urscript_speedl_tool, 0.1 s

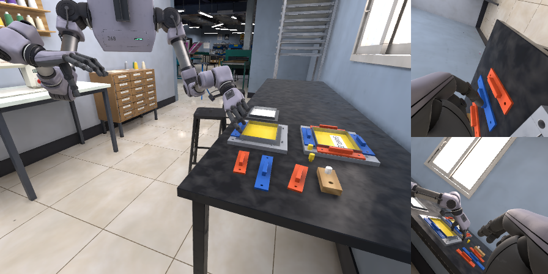R -371 99 643, 56 83 3, 83 -56 5, 96, tips 15 -12 123, 26 105 124, 5 106 125, -16 106 122, -40 102 103. L 141 247 676, 57 80 -20, 23 7 97, 51, tips 15 -1 124, 24 -91 126, 5 -44 74, -11 -40 66, -27 -38 59. Base. Camera 1132, 1 40 92, 100 -2 0

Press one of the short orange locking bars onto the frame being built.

speedl(in_tool([0.000, 0.000, 0.000, 0.00, 0.00, 0.00]), a=5) # right
rq_move(0) # right
set_thumb([0.000, 0.000, 0.000]) # right
set_index([0.000, 0.000, 0.000]) # right
set_middle([0.000, 0.000, 0.000]) # right
set_ring([0.000, 0.000, 0.000]) # right
set_little([0.000, 0.000, 0.000]) # right
speedl(in_tool([-0.009, -0.215, 0.022, 0.00, 0.00, 0.00]), a=5) # left
rq_move(120) # left
set_thumb([0.000, 0.000, 0.000]) # left
set_index([0.000, 0.000, 0.000]) # left
set_middle([0.000, 0.000, 0.000]) # left
set_ring([0.000, 0.000, 0.000]) # left
set_little([0.000, 0.000, 0.000]) # left
set_base([0.000, 0.000, 0.00])
